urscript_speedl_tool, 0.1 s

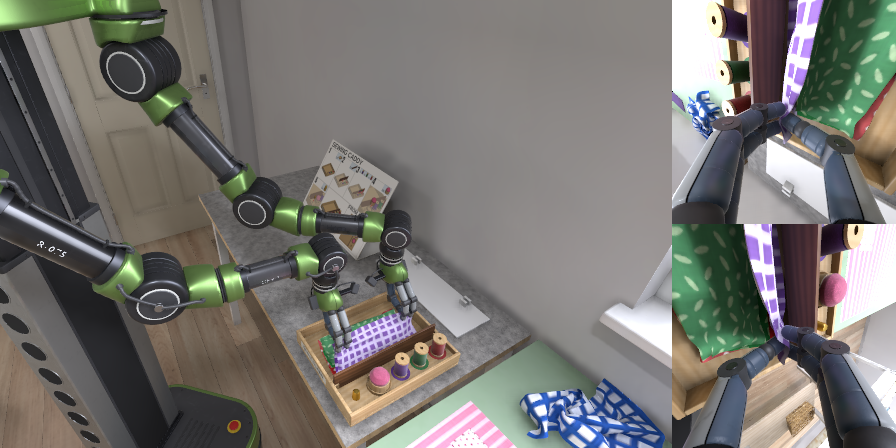R 14 753 613, 28 83 -48, 42 -56 -72, 0, tips 0 -6 147, 12 6 148, -12 5 148. L 181 753 711, 28 83 -48, -42 55 72, 0, tips 0 6 144, 12 -7 145, -12 -8 146. Base. Camera 837, 0 56 83, 100 0 0

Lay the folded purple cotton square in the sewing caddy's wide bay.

speedl(in_tool([-0.003, -0.112, 0.000, 0.23, -0.02, 0.00]), a=5) # right
rq_move(255) # right
set_thumb([0.000, 0.000, 0.000]) # right
set_index([0.000, 0.000, 0.000]) # right
set_middle([0.000, 0.000, 0.000]) # right
speedl(in_tool([0.006, 0.111, -0.006, -0.15, -0.01, 0.00]), a=5) # left
rq_move(255) # left
set_thumb([0.000, 0.000, 0.000]) # left
set_index([0.000, 0.000, 0.000]) # left
set_middle([0.000, 0.000, 0.000]) # left
set_base([0.000, 0.000, 0.00])
